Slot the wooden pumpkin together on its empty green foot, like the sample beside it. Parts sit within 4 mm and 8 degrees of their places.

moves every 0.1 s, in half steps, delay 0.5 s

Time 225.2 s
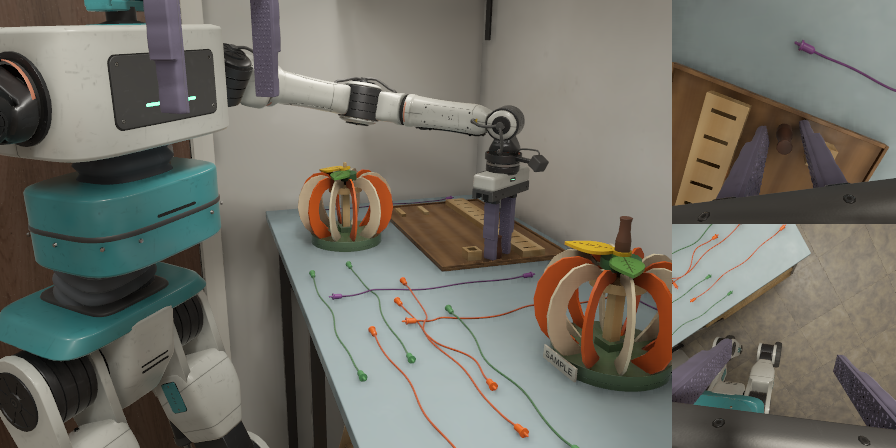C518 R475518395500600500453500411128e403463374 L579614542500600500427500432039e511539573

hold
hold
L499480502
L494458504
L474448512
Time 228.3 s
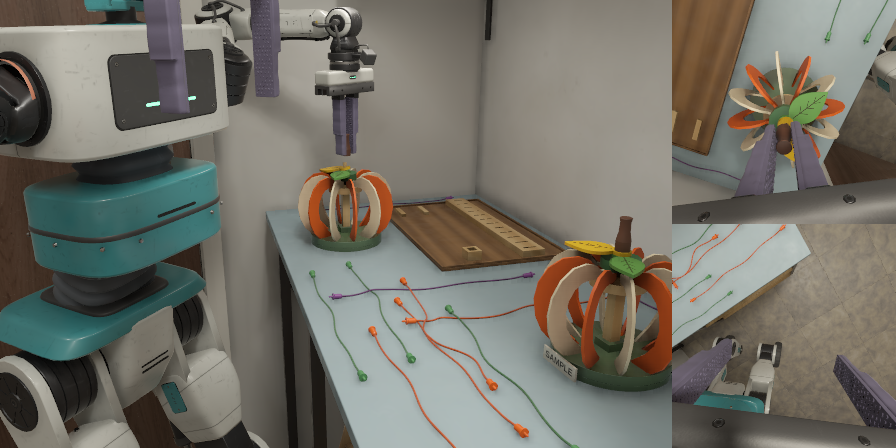C518 R475518395500600500453500411128e403463374 L503567578500600500426500432019e433499605

L500512500
L500512500
L500510500
L500510500
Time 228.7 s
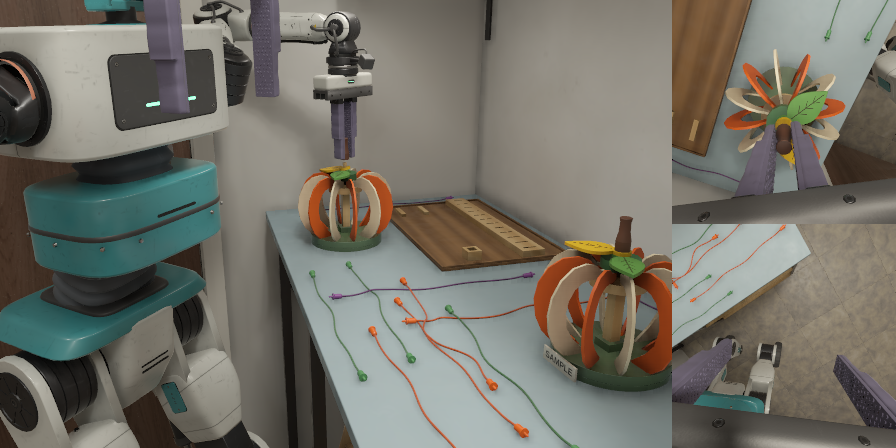C518 R474518395500600500453500411128e403463374 L503569578500600500426500432019e432499604

L500512500
L500510500
hold
hold
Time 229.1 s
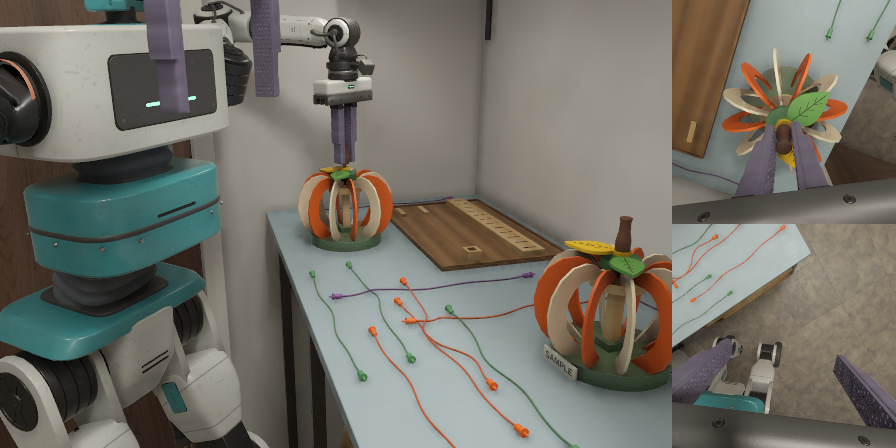C518 R475518395500600500453500411128e403463374 L503572578500600500426500432019e433499605

hold
L500500500500502500517
hold
L500500500500500500500
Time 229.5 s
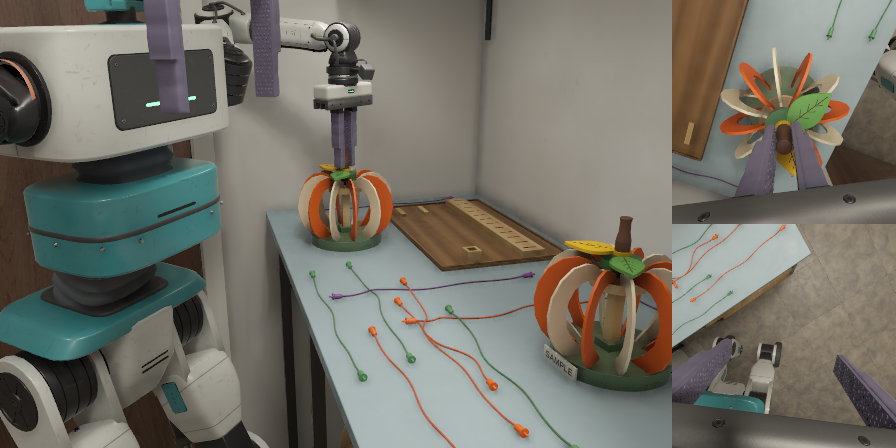C518 R475518395500600500453500411128e403463374 L503574578500600500426500432019e433499605

hold
hold
hold
L499490502
L499472502
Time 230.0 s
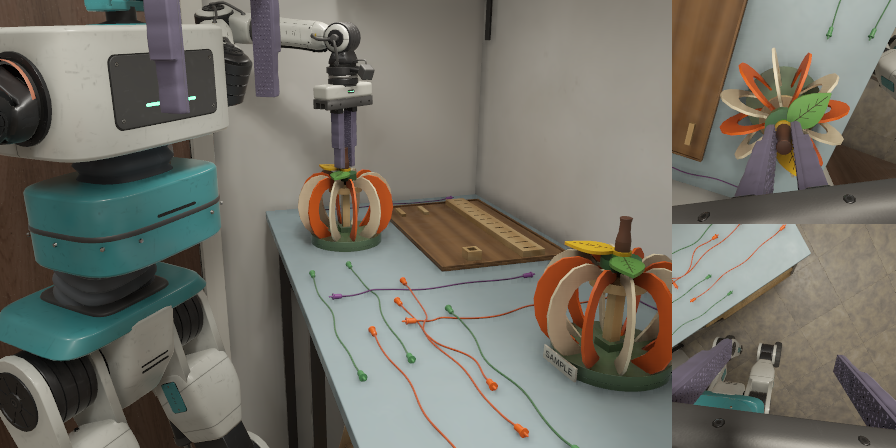C518 R475518395500600500453500411128e403463374 L503574578500600500426500433019e433499605

L498458504
L496450503e496500498
L496454503
L499462502
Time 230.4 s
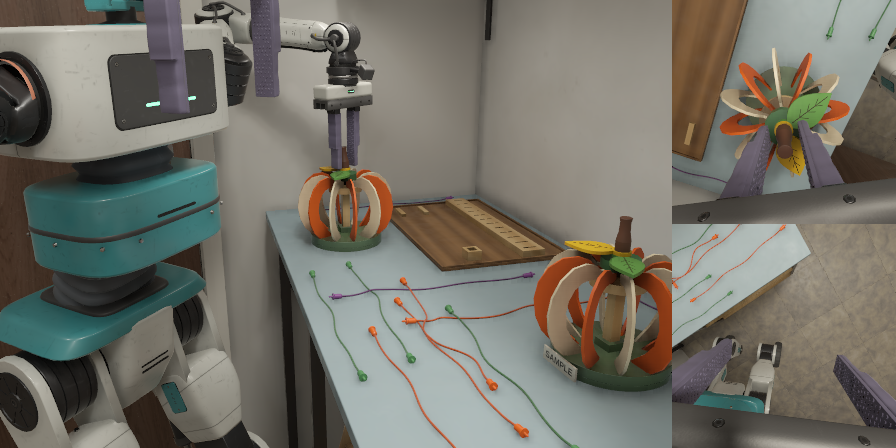C518 R475518395500600500453500411128e403463374 L503573578500600500426500433036e433499605

L500476500
L498490499
hold
hold
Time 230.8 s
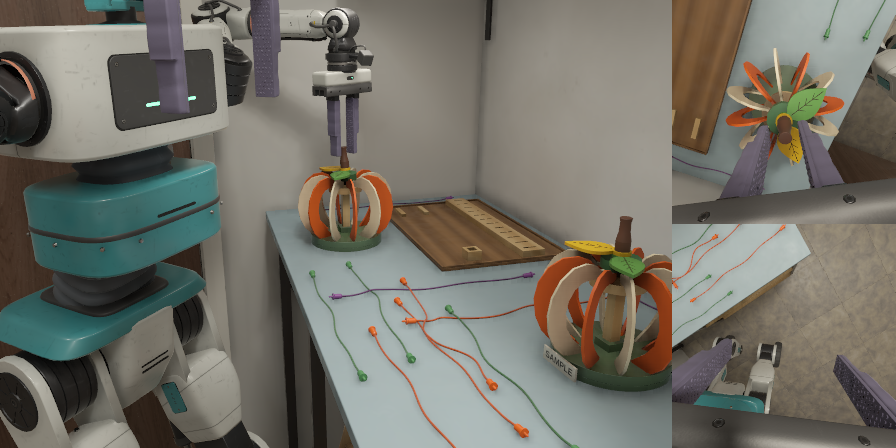C518 R475518395500600500453500411128e403463374 L502565578500600500426500433036e432499604

L500502500500500500464
hold
hold
hold
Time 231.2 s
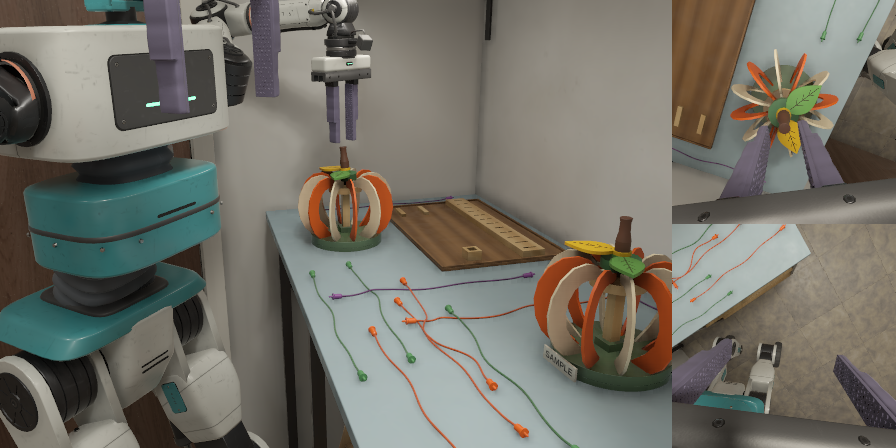C518 R475518395500600500453500411128e403463374 L502560578500600500426500433036e431498604

hold
hold
L500504500
L500510500
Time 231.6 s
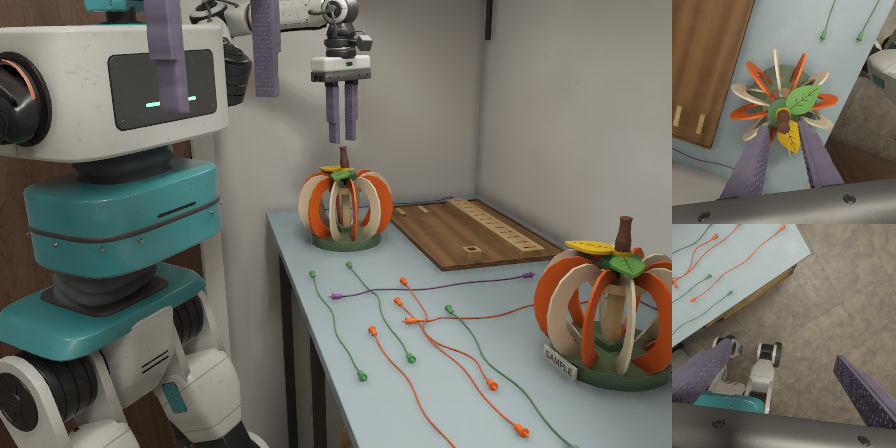C518 R475518395500600500453500411128e403463374 L502560578500600500426500433032e431498604

L502514501
L503512499
L501510498
L501508498
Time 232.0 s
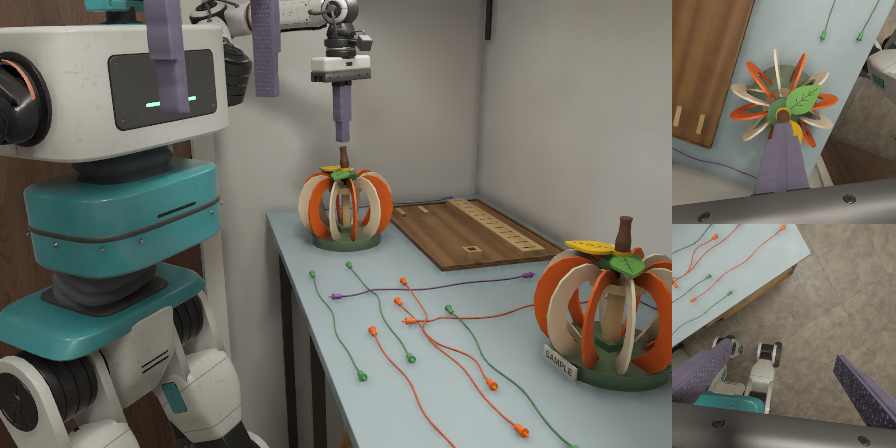C518 R475518395500600500453500411128e403463374 L502560578500600500426500433000e431498604

L503506499
hold
hold
L497502501
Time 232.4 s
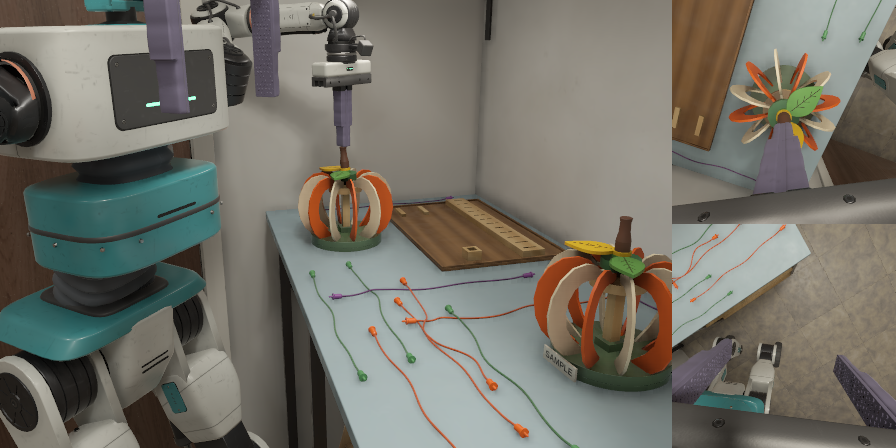C518 R475518395500600500453500411128e403463374 L502562578500600500426500433000e431499604

hold
L499500502
L500498500
L500498500
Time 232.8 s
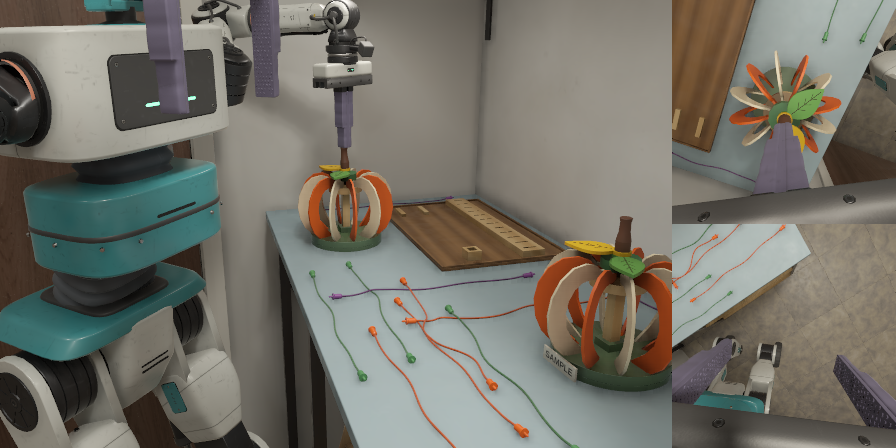C518 R474518395500600500453500411128e403463374 L503563578501600500426500433000e432499604

L500496500
hold
L500496500
L500496500
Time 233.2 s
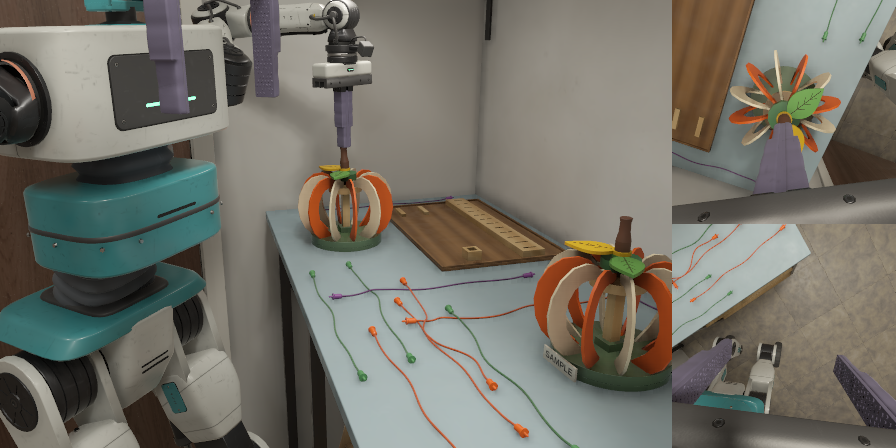C518 R475518395500600500453500411128e403463374 L503563578500600500426500433000e432499604

L500496500
hold
hold
hold
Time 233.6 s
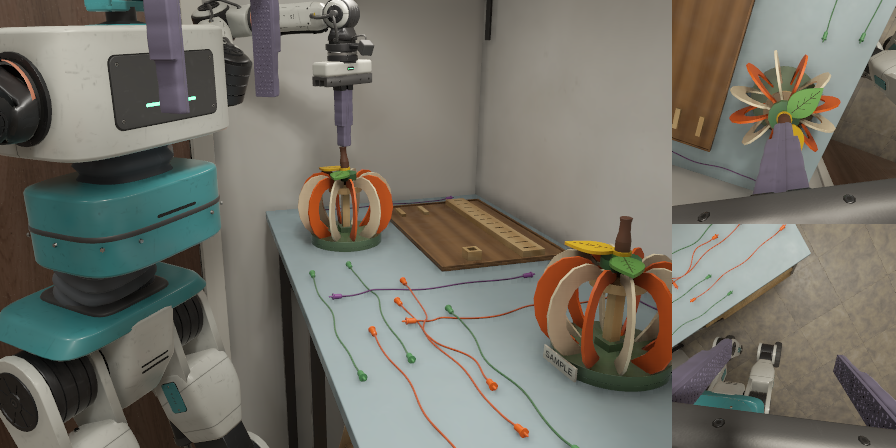C518 R475518395500600500453500411128e403463374 L503562578500600500426500433000e432498604

L506494496
L517488488500500500540
L538496476500500500540
L555508465500500500540
L554512466500500500540
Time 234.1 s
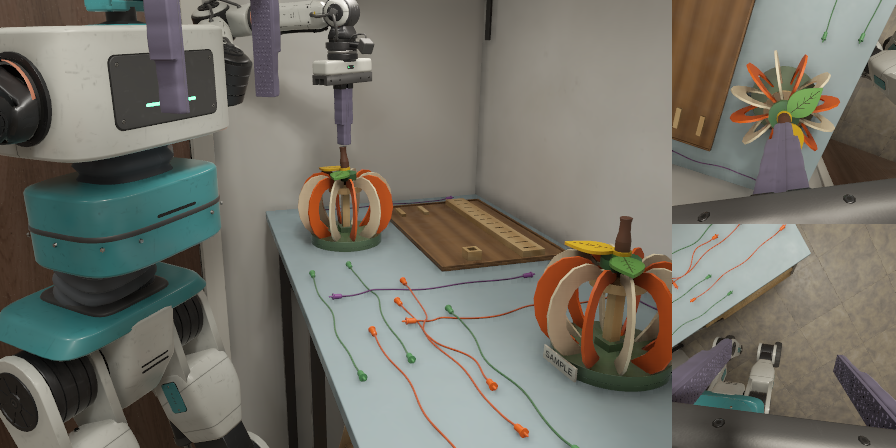C518 R475518395500600500453500411128e403463374 L503561578500600500426500433000e432498604

L539508475500500500540
L520504487500500500540
L505502498498500499540
L500500500498500499537
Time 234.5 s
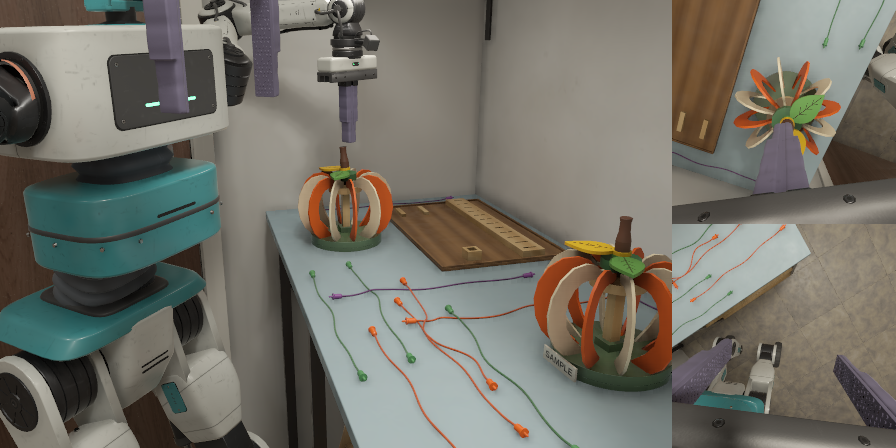C518 R474518395500600500453500411128e403463374 L507560575500600500426500433000e438498605

hold
hold
hold
hold
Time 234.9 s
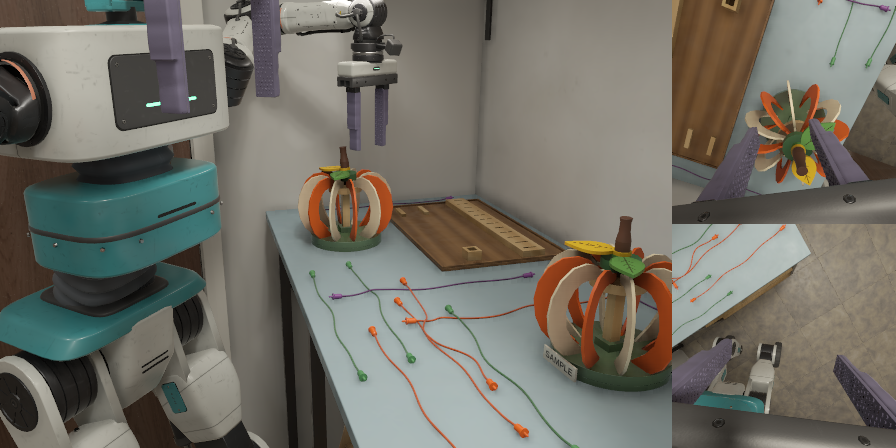C518 R475518395500600500453500411128e403463374 L515562570499600501426500433073e450498606

hold
hold
hold
hold
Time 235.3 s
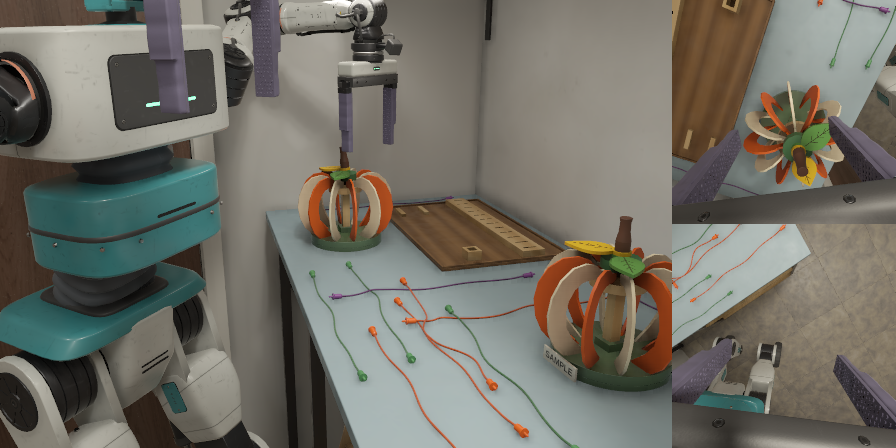C518 R475518395500600500453500411128e403463374 L515562570500600500426500433110e450498606

hold
hold
hold
hold
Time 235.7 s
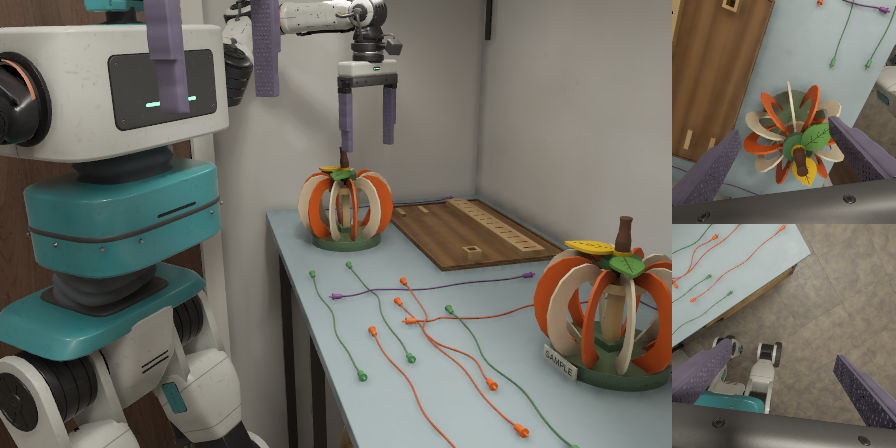C518 R475518395500600500453500411128e403463374 L515562570500600500426500433110e450498606

hold
hold
hold
hold
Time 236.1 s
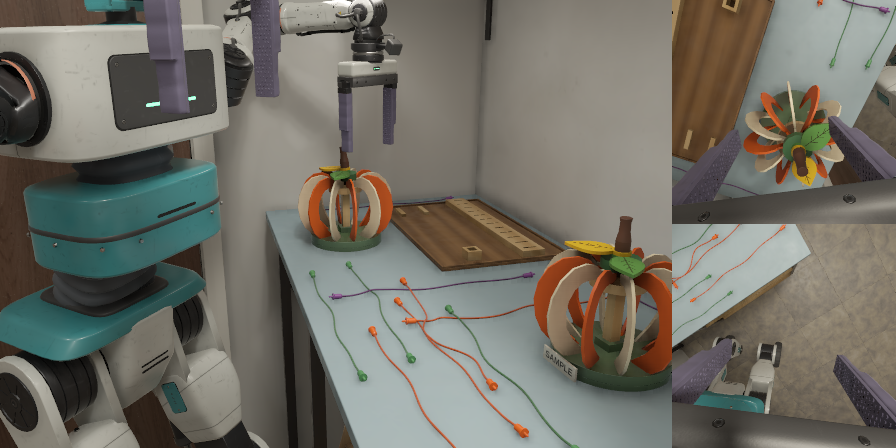C518 R475518395500600500453500411128e403463374 L515562570500600500426500433110e450498606

done
